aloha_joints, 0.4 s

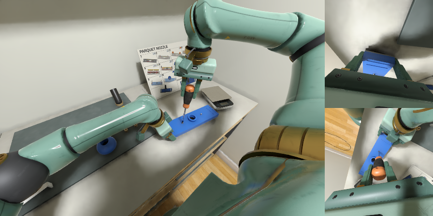R joints 154 72 -118 128 154 -120 149, 386 -316 213, 0 0 -100, 81 59 0, 31. L joints 90 -14 -90 78 101 -77 14, 400 -241 26, -7 -43 -90, 99 -15 0, 79. Torso joints 213. Base. Head -37 44. Camera 189 -49 449, 57 -43 -70, -60 -80 0
[1.579, -0.248, -1.574, 1.354, 1.770, -1.336, 0.245, 0.72, 2.683, 1.251, -2.052, 2.235, 2.692, -2.093, 2.598, 0.28, 0.213, 0.000, 0.000, 0.000, -0.642, 0.771]

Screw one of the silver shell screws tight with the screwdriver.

[1.577, -0.248, -1.574, 1.352, 1.770, -1.335, 0.243, 0.63, 2.611, 1.259, -1.955, 2.229, 2.725, -2.153, 2.169, 0.20, 0.213, 0.000, 0.000, 0.000, -0.642, 0.771]
